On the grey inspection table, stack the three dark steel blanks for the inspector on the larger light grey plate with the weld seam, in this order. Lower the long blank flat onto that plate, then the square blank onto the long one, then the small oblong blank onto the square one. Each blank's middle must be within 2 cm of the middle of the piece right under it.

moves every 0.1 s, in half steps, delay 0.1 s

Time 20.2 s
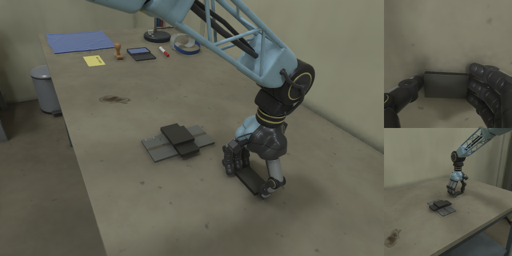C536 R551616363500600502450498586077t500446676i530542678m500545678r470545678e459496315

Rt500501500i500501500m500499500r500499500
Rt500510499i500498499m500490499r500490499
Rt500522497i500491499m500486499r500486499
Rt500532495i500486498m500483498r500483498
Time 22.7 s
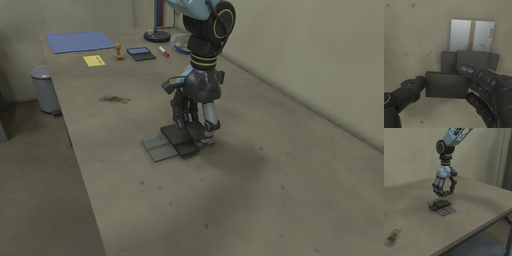C536 R514598389499600502450498586073t500450675i530524675m500547678r470546678e442463326

R459526530
R480528513
R493516503
hold
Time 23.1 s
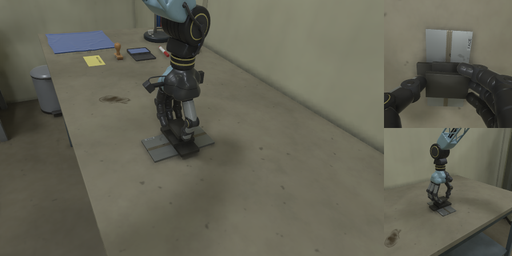C536 R503603398499600502450498586073t500450675i530524675m500547678r470546678e439463332

hold
hold
R502506500
R502512500
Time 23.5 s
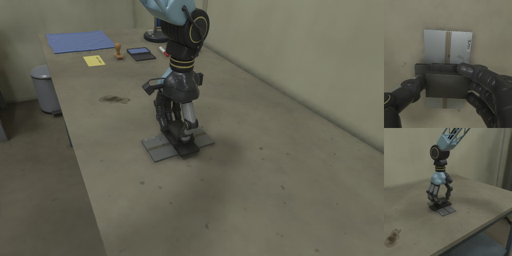C536 R502605398499600502450497586073t500450675i530524675m500547678r470546678e439463332

R500512500
R500510500t500522497m500484498r500484498
R500508500t500508499m500494499r500495499
Rt500499500m500501500r500501500
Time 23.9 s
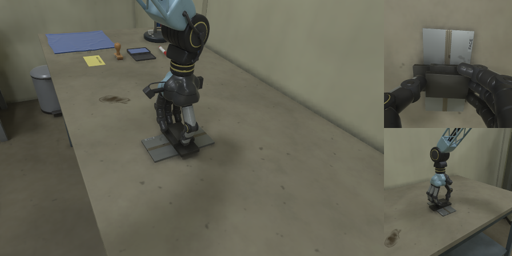C536 R502607398499600502450497586073t500450675i530524675m500547678r470546678e440465333

Ri500501500
Rt500499500i500502500
Rt500499500m500501500r500501500
Rt500497500i500504500m500503500r500503500
Rt500499500i500504501m500501500r500501500
R500488500t500496500i500508501m500504500r500504500
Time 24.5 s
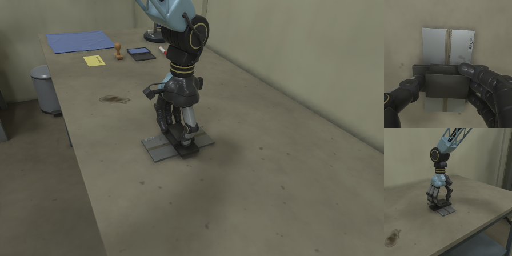C536 R502608398499600502450497586079t500447675i530526675m500550678r470549678e440466333

R498472500t500494500i500515502m500506500r500506500
R494444497t500490500i500522502m500510500r500509500
R489424492t500489501i500526502m500511500r500511500
R477412482t500488501i500524501m500512500r500512500
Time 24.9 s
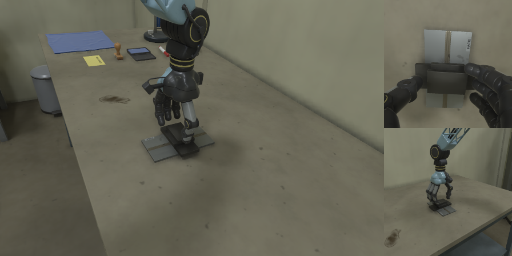C536 R502602398499600502450497586090t500442675i530540677m500556678r470555678e439462331

R462414471t500488500i500520500m500511500r500512500
R455420466t500492500r500507500
R451430463t500496500m500503500
R458448471t500500499m500499500
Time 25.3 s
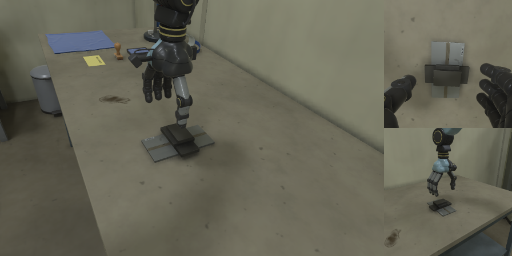C536 R496586394500600503450497586114t500431676i530564678m500568679r470567679e430446325

R469464479t500501500
R484482489
R495494495
hold
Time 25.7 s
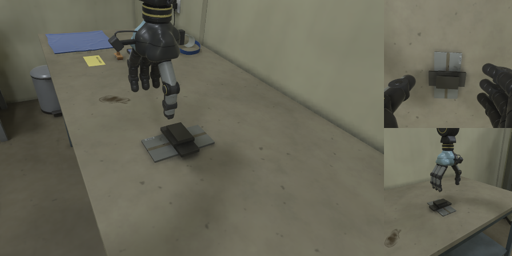C536 R488575388500600503450497586115t500430676i530568678m500568678r470568679e424437320

hold
hold
hold
hold
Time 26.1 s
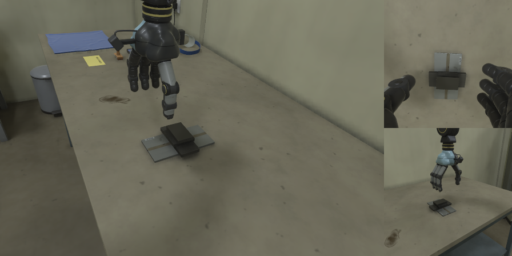C536 R488576388499600502450497586115t500429676i530568678m500568678r470568679e424437320

hold
hold
hold
hold
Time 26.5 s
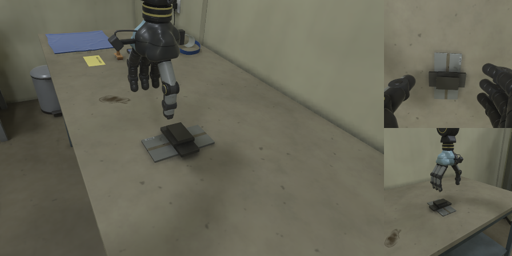C536 R488576388499600502450497586115t500429676i530568678m500568678r470568679e424437320

hold
hold
hold
hold
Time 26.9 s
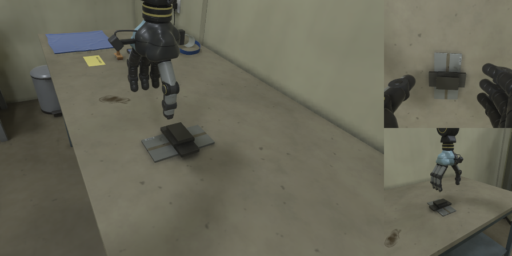C536 R488576388499600502450497586115t500429676i530568678m500568678r470568679e424437320

done
